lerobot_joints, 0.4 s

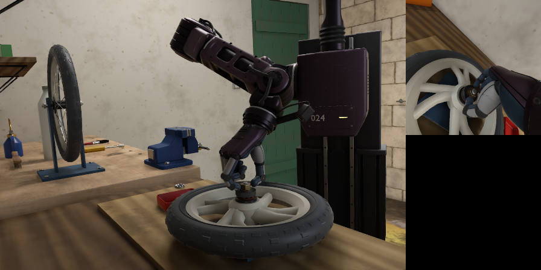R joints 116 26 -126 115 67 -75 122, 502 -95 103, 0 1 -100, 87 -49 -1, 15, tips 15 20 91, 14 59 91, 5 36 63, -8 34 55, -18 33 50. Torso joints 636. Base. Camera 1036 119 278, -87 -48 -12, -48 88 -6
{"j1.pos": 115.9, "j2.pos": 26.2, "j3.pos": -125.9, "j4.pos": 115.0, "j5.pos": 67.1, "j6.pos": -75.2, "j7.pos": 121.9, "grip.pos": 18, "thumb_x.pos": 14.6, "thumb_y.pos": 20.2, "thumb_z.pos": 90.9, "index_x.pos": 14.1, "index_y.pos": 58.6, "index_z.pos": 91.4, "middle_x.pos": 5.3, "middle_y.pos": 36.3, "middle_z.pos": 62.5, "ring_x.pos": -7.8, "ring_y.pos": 33.5, "ring_z.pos": 55.4, "little_x.pos": -17.7, "little_y.pos": 32.6, "little_z.pos": 49.9, "t1.pos": 636.0, "forward.pos": 0.0, "left.pos": 0.0, "turn_left.pos": 0.0}

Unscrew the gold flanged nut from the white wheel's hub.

{"j1.pos": 121.2, "j2.pos": 7.6, "j3.pos": -137.2, "j4.pos": 97.6, "j5.pos": 99.7, "j6.pos": -79.8, "j7.pos": 147.8, "grip.pos": 18, "thumb_x.pos": 14.8, "thumb_y.pos": 20.4, "thumb_z.pos": 90.8, "index_x.pos": 14.1, "index_y.pos": 58.4, "index_z.pos": 91.4, "middle_x.pos": 5.3, "middle_y.pos": 36.3, "middle_z.pos": 62.6, "ring_x.pos": -7.9, "ring_y.pos": 33.5, "ring_z.pos": 55.4, "little_x.pos": -17.4, "little_y.pos": 32.6, "little_z.pos": 49.7, "t1.pos": 635.5, "forward.pos": 0.1, "left.pos": -0.1, "turn_left.pos": 0.0}
